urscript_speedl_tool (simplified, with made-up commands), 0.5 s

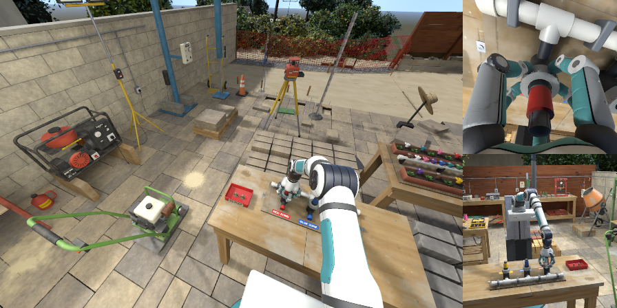R 341 904 590, 0 100 0, 46 0 -89, 51, tips 0 -32 145, 31 -10 145, 19 27 145, -20 27 146, -31 -11 145. Base. Camera 981, 0 69 72, 100 0 0

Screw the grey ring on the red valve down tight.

speedl(in_tool([0.000, 0.002, 0.002, -0.01, 0.01, 0.74]), a=5)
rq_move(169)
set_thumb([0.000, -0.055, 0.025])
set_index([0.074, -0.024, 0.046])
set_middle([0.049, 0.062, 0.047])
set_ring([-0.047, 0.068, 0.049])
set_little([-0.078, -0.028, 0.048])
set_base([0.000, 0.000, 0.000])
